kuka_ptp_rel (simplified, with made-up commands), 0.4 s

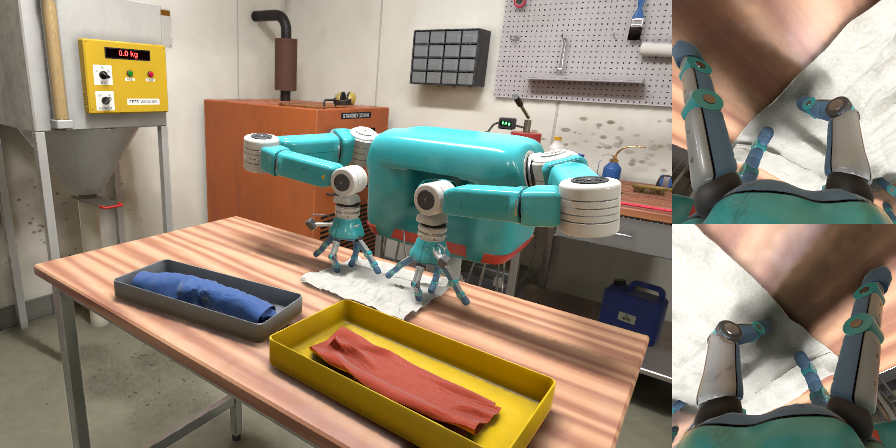R joints 83 44 -78 126 84 -84 -83, 329 -109 12, 1 0 -100, -100 -2 -1, 41, tips 0 -28 123, 91 0 113, 0 27 122, -96 0 108. L joints 84 46 -79 126 -95 83 97, 331 118 13, 0 -1 -100, 100 1 0, 41, tips 0 28 123, 93 0 111, 0 -27 123, -96 0 108. Torso joints 382. Base. Camera 1237 571 450, -75 -59 -28, -63 78 4

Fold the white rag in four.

R: PTP_REL {A1 0.05, A2 0.01, A3 0.04, A4 0.08, A5 0.04, A6 -0.03, A7 0.08}
R: GRIP(34.4)
R: SET_thumb({thumb_x 0.0, thumb_y 4.1, thumb_z -0.2})
R: SET_index({index_x 1.3, index_y 0.0, index_z -1.1})
R: SET_middle({middle_x 0.0, middle_y -3.4, middle_z -0.3})
L: PTP_REL {A1 0.05, A2 0.03, A3 0.03, A4 0.09, A5 0.03, A6 0.03, A7 0.07}
L: GRIP(34.8)
L: SET_thumb({thumb_x 0.0, thumb_y -2.5, thumb_z 0.4})
L: SET_middle({middle_x 0.0, middle_y 3.7, middle_z 0.1})
